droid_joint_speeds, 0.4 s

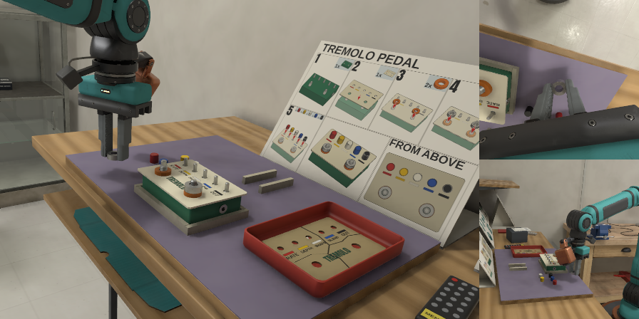R joints -31 -3 108 0 75 -6, 542 293 62, 0 0 -100, -61 79 0, 22. Camera 354 -377 312, 52 78 -34, 85 -52 11

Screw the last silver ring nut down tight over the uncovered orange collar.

[0.17, -0.03, -0.07, -0.02, 0.10, -2.01, 1.00]
